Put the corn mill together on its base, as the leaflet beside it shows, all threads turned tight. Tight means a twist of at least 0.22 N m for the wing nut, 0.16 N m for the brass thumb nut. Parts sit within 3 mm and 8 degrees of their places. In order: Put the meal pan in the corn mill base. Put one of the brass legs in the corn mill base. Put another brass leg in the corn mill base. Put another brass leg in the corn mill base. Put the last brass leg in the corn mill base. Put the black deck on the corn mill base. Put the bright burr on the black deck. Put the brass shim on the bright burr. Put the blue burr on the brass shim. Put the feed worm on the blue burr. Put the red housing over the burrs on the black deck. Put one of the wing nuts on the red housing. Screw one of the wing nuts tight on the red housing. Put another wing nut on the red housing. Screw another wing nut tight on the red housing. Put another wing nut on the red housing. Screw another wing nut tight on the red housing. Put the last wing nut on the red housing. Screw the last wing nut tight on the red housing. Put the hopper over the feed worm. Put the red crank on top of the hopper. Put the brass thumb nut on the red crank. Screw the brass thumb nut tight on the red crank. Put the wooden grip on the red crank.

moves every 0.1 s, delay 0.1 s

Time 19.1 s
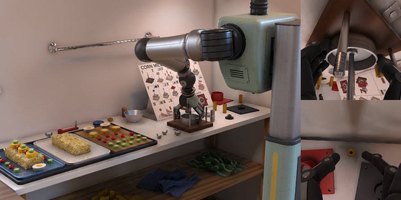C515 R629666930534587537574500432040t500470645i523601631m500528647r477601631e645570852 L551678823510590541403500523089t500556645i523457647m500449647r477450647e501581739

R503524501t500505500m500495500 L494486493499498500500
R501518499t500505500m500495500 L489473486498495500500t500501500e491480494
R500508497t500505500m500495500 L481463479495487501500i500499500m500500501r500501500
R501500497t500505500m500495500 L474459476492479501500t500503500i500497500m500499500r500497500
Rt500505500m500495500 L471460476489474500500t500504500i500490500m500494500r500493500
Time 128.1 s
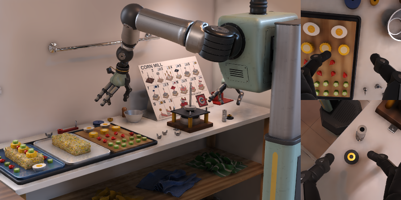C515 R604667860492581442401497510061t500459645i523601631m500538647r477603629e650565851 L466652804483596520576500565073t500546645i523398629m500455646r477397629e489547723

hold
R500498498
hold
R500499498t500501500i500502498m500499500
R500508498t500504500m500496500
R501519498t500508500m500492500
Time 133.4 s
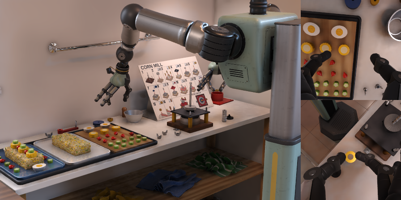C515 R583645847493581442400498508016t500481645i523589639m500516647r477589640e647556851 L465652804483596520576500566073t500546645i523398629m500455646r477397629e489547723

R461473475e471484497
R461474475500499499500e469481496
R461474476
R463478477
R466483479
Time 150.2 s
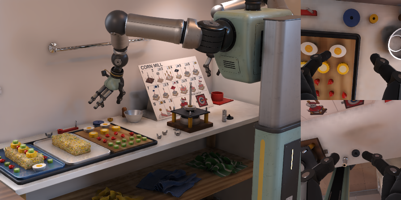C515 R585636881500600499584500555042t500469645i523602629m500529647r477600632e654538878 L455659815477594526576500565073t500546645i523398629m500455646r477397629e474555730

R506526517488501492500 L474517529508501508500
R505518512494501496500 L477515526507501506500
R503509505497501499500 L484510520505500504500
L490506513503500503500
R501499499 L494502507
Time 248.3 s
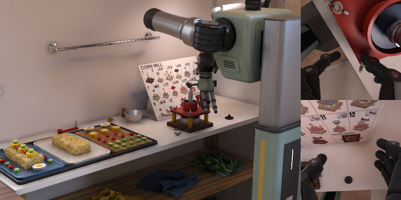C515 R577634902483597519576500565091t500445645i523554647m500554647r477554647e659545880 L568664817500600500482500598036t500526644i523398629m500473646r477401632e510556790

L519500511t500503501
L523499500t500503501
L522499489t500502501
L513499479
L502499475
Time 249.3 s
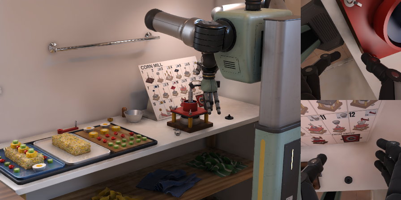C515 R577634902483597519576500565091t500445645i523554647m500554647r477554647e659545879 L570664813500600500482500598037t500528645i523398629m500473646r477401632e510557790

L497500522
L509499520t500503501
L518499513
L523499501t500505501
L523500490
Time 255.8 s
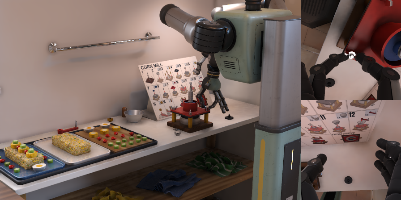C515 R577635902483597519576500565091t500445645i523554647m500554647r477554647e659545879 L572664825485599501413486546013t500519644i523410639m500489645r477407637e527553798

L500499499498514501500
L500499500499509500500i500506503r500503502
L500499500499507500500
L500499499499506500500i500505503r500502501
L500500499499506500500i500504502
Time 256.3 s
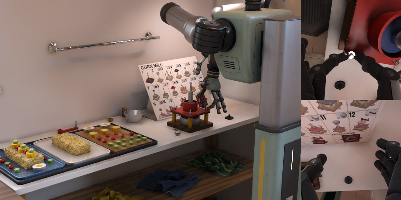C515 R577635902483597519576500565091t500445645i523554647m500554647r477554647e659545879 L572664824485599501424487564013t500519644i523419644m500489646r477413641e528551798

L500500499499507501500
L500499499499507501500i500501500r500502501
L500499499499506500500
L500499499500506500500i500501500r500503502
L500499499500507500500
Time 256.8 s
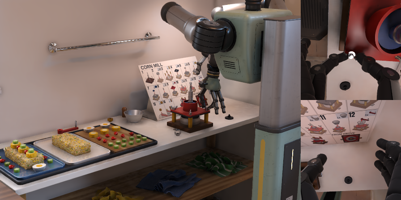C515 R577635902483597519576500565091t500445645i523554647m500554647r477554647e659545879 L572664824485599501431488572013t500519644i523422645m500488646r477415642e528550798

L500499499500499500500
Lr500500499
hold
Lm500518491r500500499
Lt500491497r500504502
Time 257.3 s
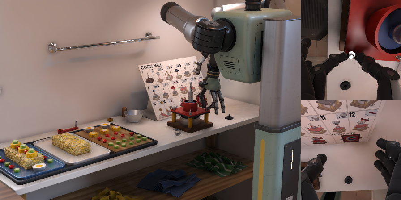C515 R577635902483597519576500565091t500445645i523554647m500554647r477554647e659545879 L572664824485599501431488571012t500519644i523423645m500489646r477417643e528550798

L500499499500497500500t500494498m500512495r500503502
L500498499501487499500t500499500m500503499r500500501
L500494498502482498500t500501500m500499500r500498499
L502483494
L503474486500501499500t500502500m500498500
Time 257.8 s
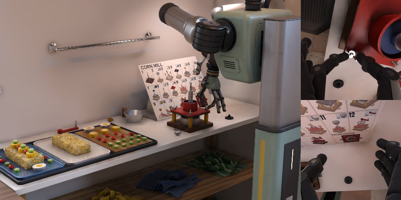C515 R577635902483597519576500565091t500445645i523554647m500554647r477554647e659545879 L572662824487599500419489558013t500519644i523423645m500489646r477418644e526551798

L501473471499511499500t500504500i500493497m500494500r500494496
L494478460498517499500i500484491m500493501r500487492
L477489460498521498500t500502501i500483491m500494501r500487491e468485478
L462496464498524496500t500500501i500484490r500488491e455489468
L455500469498525496500i500489492m500498500r500491493e449494461
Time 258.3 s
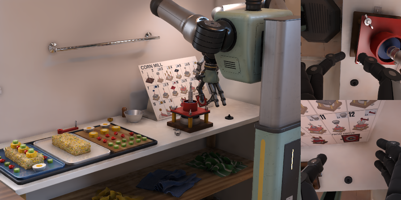C515 R577634902483597519576500565091t500445645i523554647m500554647r477554647e659545879 L566652808490599502438492578023t500523645i523407637m500482647r477406636e516542790

L453504472498524496500e451499457
L455509474498522496500i500496496r500496497e455504455
L459514476498520496500e460510456
L469524481499515497500i500498498e472518469
L479530487499509498500i500496496e482522483
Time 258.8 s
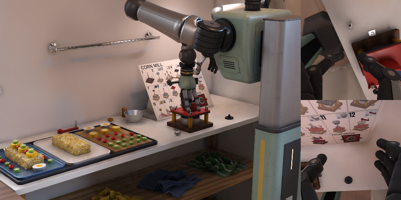C515 R577635902483597519576500565091t500445645i523554647m500554647r477554647e660545879 L542657794499600501474499597024t500522645i523401632m500480646r477397629e491542767

L490527494i500496496e492520496
L497520498500501500500
L501510499
L501503499
hold
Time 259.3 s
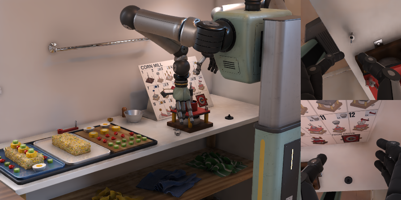C515 R577635902483597519576500565091t500445645i523554647m500554647r477554647e660545879 L539668791500600500480500598024t500522645i523401633m500480646r477397629e486551763

L500500499
hold
hold
L500512499500499500500t500497500m500502500
L500524499500498500500t500499500i500496497m500501500
L500529499t500496498i500497497m500506498r500502501
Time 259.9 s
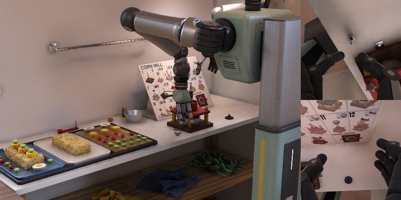C515 R577635902483597519576500565091t500445645i523554647m500554647r477554647e659545879 L538672791500600500479500598022t500521645i523401633m500481646r477397629e486553764

L499527500t500498500i500497497m500501500r500500499e499525502
L499520500i500498498r500499499e497525498
L500513499t500496499i500500501m500505499r500500501e496521495
L500507498t500499500i500499499m500500501r500499500e497511497
L500503499t500499500m500501500
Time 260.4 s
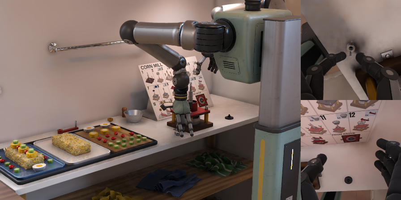C515 R577634902483597519576500565091t500445645i523554647m500554647r477554647e660545879 L538684791500600499478501598015t500518644i523398629m500485646r477397629e485567765

Lt500494498i500501501m500508497r500502502
L501500499t500501500i500498498m500500501r500501500
Lt500497499i500498498m500506498r500501501
Lt500502502i500497497m500496502r500498498
Lt500501501m500499501r500497498
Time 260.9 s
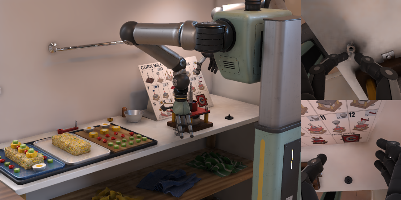C515 R577635902483597519576500565091t500445645i523554647m500554647r477554647e660545879 L538684791500600500478500598009t500515644i523400632m500489645r477400632e485568765

L500500499500501500500t500498501i500497497m500502501
L501500498500502500500t500496500
L501500498500502500500t500495500m500505500
Lt500495500m500504500
Lt500495500m500504500
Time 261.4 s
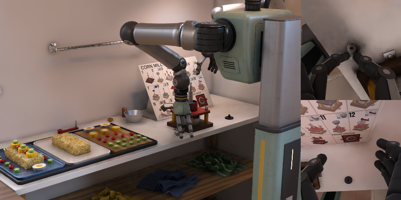C515 R577635902483597519576500565091t500445645i523554647m500554647r477554647e660545879 L539685791500600500480500598004t500513645i523401632m500491646r477398629e485568765

Lt500495500m500504500
Lt500498499m500504498
Lt500494497i500499499m500512494r500504504
Lt500490494i500502502m500518490r500506505
Lt500489494i500505504m500518490r500506505
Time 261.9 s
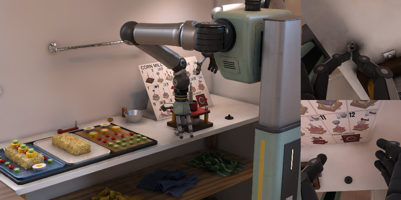C515 R577635902483597519576500565091t500445645i523554647m500554647r477554647e660545879 L539685791500600500480500598000t500510645i523402633m500493646r477399631e485568765

L500497499t500488495i500506504m500518491r500506505
L500484499t500489495i500506504r500506505
L501469501501499500500i500506504r500507505
L502459507500493500500i500507504
L503453514500487500500e504466501
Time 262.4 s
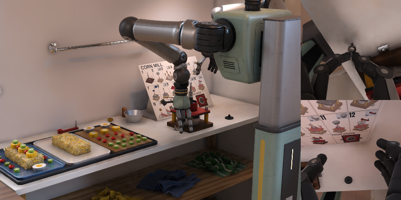C515 R577635902483597519576500565091t500445645i523554647m500554647r477554647e660545879 L539676792500600500478500598000t500509644i523411639m500494646r477409639e485563764

L505453520500482500500i500505503r500504503e506466503
L506455523500478500500i500505503r500505503e509471505
L506457523499476500500i500505502r500503502
L506460522499476500500
L506463522500475500500
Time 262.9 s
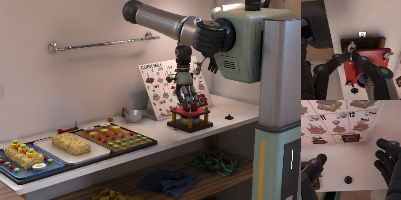C515 R577635902483597519576500565091t500445645i523554647m500554647r477554647e659545879 L541651804500600500442500582000t500509644i523419644m500494646r477414642e488546765

L505466522500475500500i500502501
L505468524500475500500e513480507
L506470526500476500500e518474509
L507473529501476500500e519479511
L508477532501476500500e519489515
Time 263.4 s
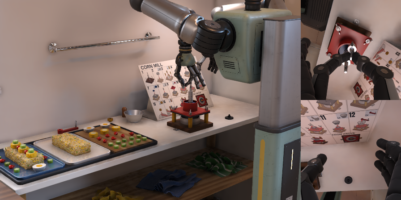C515 R577634902483597519576500565091t500445645i523554647m500554647r477554647e659545879 L544633819500600500411500546000t500509644i523422645m500494646r477414642e496534769

L509484536500475499500e524491520
L509492540500475499500e529493524
L509506542500476500500e528506528
L508519540501477500500
L506534531501480500500
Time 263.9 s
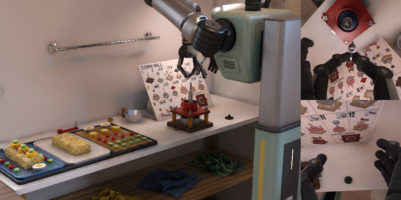C515 R577635902483597519576500565091t500445645i523554647m500554647r477554647e659545879 L549630841500600499400500501000t500509644i523422645m500494646r477414642e509530781

L504544521501484500500
L502545510501491500500
L500539502
L500529498
L500518498
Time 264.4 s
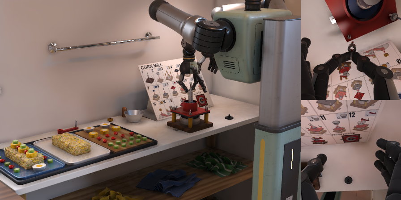C515 R577635902483597519576500565091t500445645i523554647m500554647r477554647e659545879 L551652849500600500402500481000t500509644i523422645m500494646r477414642e515547791

L500510499
L500504499
hold
L500499498
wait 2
L502502497501500497500
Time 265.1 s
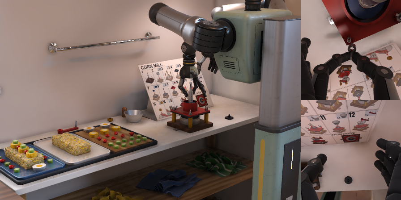C515 R577635902483597519576500565091t500445645i523554647m500554647r477554647e659545879 L551656849500600500402500481000t500509644i523422645m500494646r477414642e515551792

L504506495501500494500
L503507496501500494500
L501507497
L500507498
L500507499
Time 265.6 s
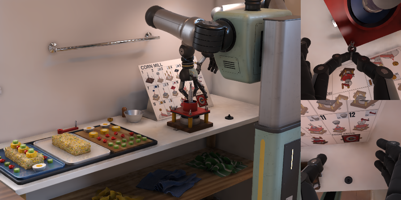C515 R577635902483597519576500565091t500445645i523554647m500554647r477554647e659545879 L552659848507600501402507481000t500509644i523422645m500494646r477414642e511554790

L501507499
L500507498
hold
hold
hold
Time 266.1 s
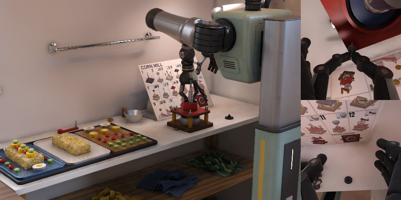C515 R577635902483597519576500565091t500445645i523554647m500554647r477554647e659545879 L552663848507600501402507481000t500509644i523422645m500494646r477414642e512556791

L500499499
hold
Lt500494498m500509496
Lt500499500m500501500
Lt500501500m500499500
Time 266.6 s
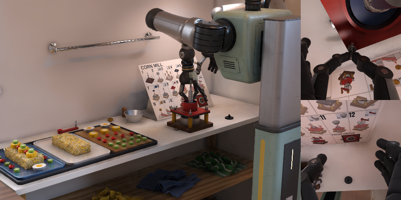C515 R577635902483597519576500565091t500445645i523554647m500554647r477554647e659545879 L552663848507600501402507481000t500509644i523422645m500494646r477414642e512556791

hold
Lt500501499m500500499
Lt500501499m500499499
Lt500505500i500498499m500495500r500499499
Lt500510500i500487493m500490500r500492494
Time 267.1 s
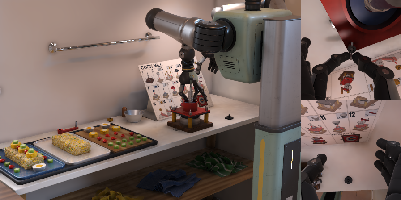C515 R577635902483597519576500565091t500445645i523554647m500554647r477554647e659545879 L552663848507600501402507481002t500511644i523422645m500491646r477414642e512556791

Lt500512501i500486492m500488501r500488491
Lt500513500i500486492m500487500r500489492
Lt500510500i500487491m500490500r500491493
Li500490492r500494495
hold
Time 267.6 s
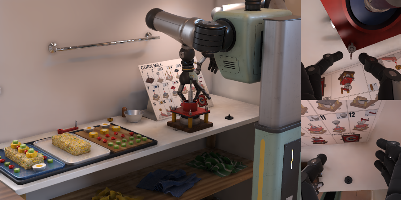C515 R577635902483597519576500565091t500445645i523554647m500554647r477554647e659545879 L552663848507600501402507481031t500525645i523404635m500476646r477402633e512556791

Li500496497
L501500498i500497498r500499499
L503500497500500502500i500496496
L504501496499500503500i500498498
L505501496499500503500
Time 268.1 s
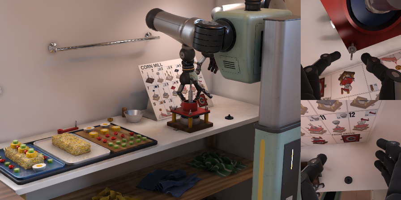C515 R577635902483597519576500565091t500445645i523554647m500554647r477554647e659545879 L553663848506600501402506481037t500528645i523399631m500473646r477398630e512556791

L504501499500500503500i500497497
L503499506500500503500
L504498512500500503500
L507497514
L512497512
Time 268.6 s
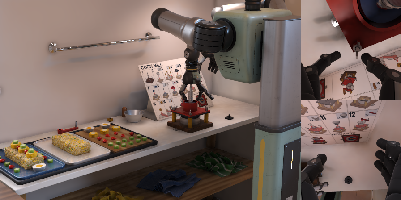C515 R577635902483597519576500565091t500445645i523554647m500554647r477554647e659545879 L555663851500600500402500481037t500529645i523400631m500473646r477398629e519556795

L517498507
L518500499500500500500
L515502489
L512502481
L509501477
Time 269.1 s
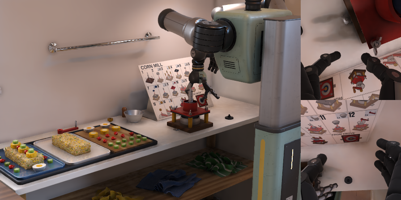C515 R577635902483597519576500565091t500445645i523554647m500554647r477554647e659545879 L564663852500600500402500481037t500529645i523400631m500473646r477398629e524558798

L503501476
L493500478
L485499485
L478499494
L478500504t500502501
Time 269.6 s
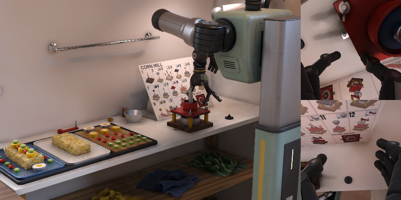C515 R577635902483597519576500565091t500445645i523554647m500554647r477554647e659545879 L563664843500600500402500481036t500527644i523400631m500473646r477398629e517557794

L483500514t500503501e504498502
L493499520t500503501
L506498522
L516499516
L522499506
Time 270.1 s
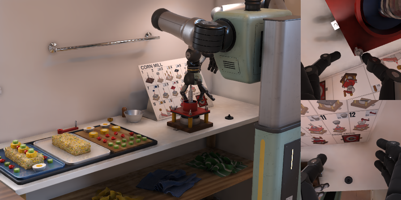C515 R577635902483597519576500565091t500445645i523554647m500554647r477554647e659545879 L557664849500600500402500481039t500531645i523400631m500473646r477398629e519557796

L522499494
L517499483t500497500
L507499478t500496499
L495499477
L485500481t500498499
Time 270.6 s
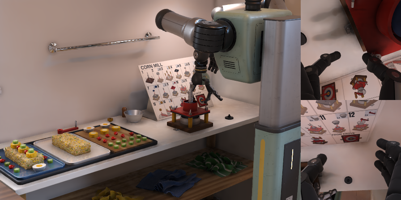C515 R577635902483597519576500565091t500445645i523554647m500554647r477554647e659545879 L565664847500600500402500482039t500530645i523400631m500473646r477398629e522558797

L478500491
L478500503t500501501
L482500513t500503501
L491499520
L504499522t500503501e518501510
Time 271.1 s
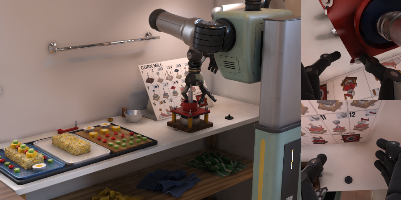C515 R577634902483597519576500565091t500445645i523554647m500554647r477554647e659545879 L557664844500600500402500481035t500526644i523400631m500473646r477398629e515557793

L514500517t500502501e521501511
L522499508
L522499495
L518499484t500497499
L508499478t500496499
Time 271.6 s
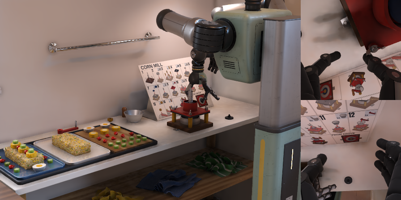C515 R577635902483597519576500565091t500445645i523554647m500554647r477554647e659545879 L563664851500600500402500481041t500532646i523400631m500473646r477398629e523558798

L496499476t500496499
L486499480
L479500490t500499500
L478500501t500501500
L481500512
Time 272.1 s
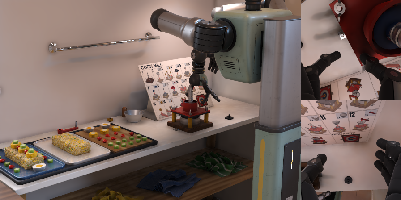C515 R577634902483597519576500565091t500445645i523554647m500554647r477554647e659545879 L561664842500600500402500482034t500525644i523400631m500473646r477398629e516557794

L490499519t500504501
L502499522t500504501
L513500518t500503500
L521499509t500501500e520501510
L523499497t500499500e513499506
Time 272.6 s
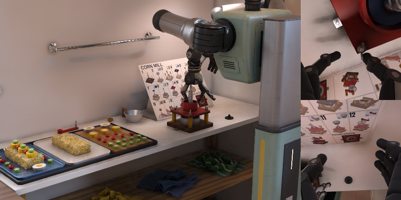C515 R577635902483597519576500565091t500445645i523554647m500554647r477554647e659545879 L558664851500600500402500481040t500531645i523400631m500473646r477398629e520558796

L519498486
L510499479t500496499
L498499476t500495499
L487500480
L479500488
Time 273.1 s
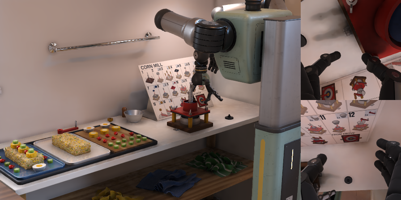C515 R577635902483597519576500565091t500445645i523554647m500554647r477554647e659545879 L565664845500600500402500482037t500528645i523400631m500473646r477398629e520558796

L477500501500495500500
L480499514500488500500t500503501
L487499524500478500500t500504501
L497499530500469500500t500504501
L507499527500465500500t500502500
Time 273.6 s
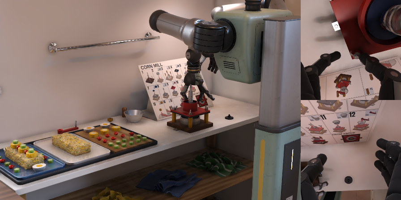C515 R577634902483597519576500565091t500445645i523554647m500554647r477554647e659545879 L555664848500600500407500464036t500527645i523400631m500473646r477398629e516559794

L515499518501464500500e519511511
L516499505501464500500t500499500e511508507
L512499492500463499500t500498500e502502501
L502499485499463500500t500497500e495499498
L490500481497463501500e491495496
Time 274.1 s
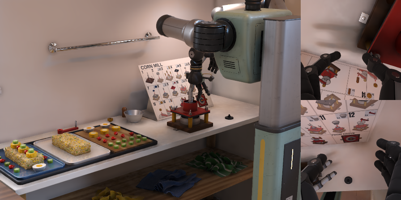C515 R577635902483597519576500565091t500445645i523554647m500554647r477554647e659545879 L561664855500600500450500413039t500530645i523400631m500473646r477398629e523564798

L480501483495463501500e492492496
L472502491494463502500e496499498
L476502497493471503500t500503500e506504503
L491502498492486503500t500503500e518503510
L502501499494497502500t500501500e522502510
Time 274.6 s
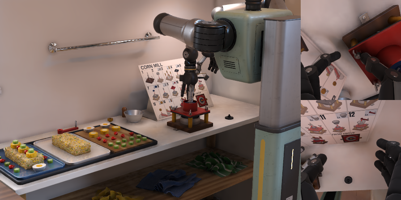C515 R577635902483597519576500565091t500445645i523554647m500554647r477554647e659545879 L552665849499599490513490401037t500529645i523400631m500473646r477398629e521562797

hold
hold
Lt500499500
L500499498
hold
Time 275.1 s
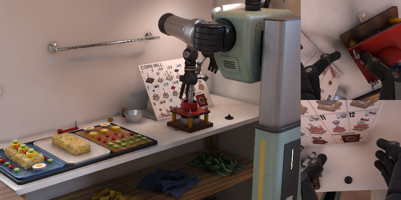C515 R577635902483597519576500565091t500445645i523554647m500554647r477554647e659545879 L552665849498599484516485402038t500529645i523400631m500473646r477398629e525562799

hold
L501499498t500497500i500498498m500502500
L500498496t500494500m500506500
L500498495t500491500m500509500
L500498496t500489500m500511500
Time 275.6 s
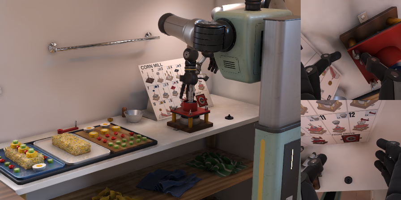C515 R577635902483597519576500565091t500445645i523554647m500554647r477554647e659545879 L553665848498599484516485402034t500527645i523400632m500475646r477398629e525562799

L501498496500501500500t500498499m500503499
L501499496500502499500t500497498i500499499m500503498r500504503
L500499497500503499500i500501501r500505504
L500498496500504499500t500492498i500502501m500508498r500505504
L500498495500505500500t500492498i500502502m500509498r500505504
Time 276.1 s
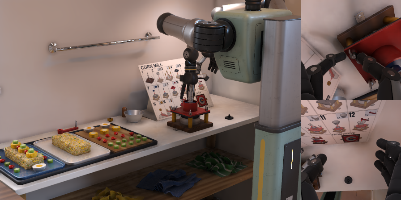C515 R577635902483597519576500565091t500445645i523554647m500554647r477554647e659545879 L553665847498599484513485402019t500520644i523402633m500484645r477401632e524562798

L500498496500507499500t500492499i500502502m500509498r500505504
L500499497500511498500t500493498i500506504m500506498r500506504
L500499498500515498500i500505504m500506498r500507504
L500500498500518498500t500495499m500505499r500507504
L499500498500519497500t500494498m500506498r500505503e504494501
